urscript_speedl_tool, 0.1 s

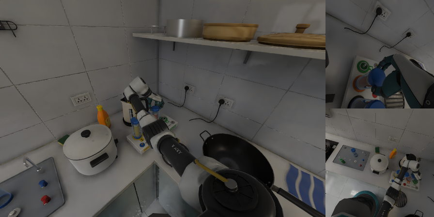R -39 461 651, 0 100 -1, 91 0 42, 50, tips 15 14 125, 24 79 125, 6 78 125, -10 42 56, -22 41 51. Base. Head -45 34. Camera 1465, 1 58 81, 100 -3 0

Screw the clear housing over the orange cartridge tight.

speedl(in_tool([0.004, -0.003, 0.001, 0.05, 0.00, 0.09]), a=5)
rq_move(162)
set_thumb([0.000, 0.000, 0.000])
set_index([0.000, 0.000, 0.000])
set_middle([0.000, 0.000, 0.000])
set_ring([0.000, 0.000, 0.000])
set_little([0.000, 0.000, 0.000])
set_base([0.000, 0.000, 0.00])
set_head([0.00, 0.00])
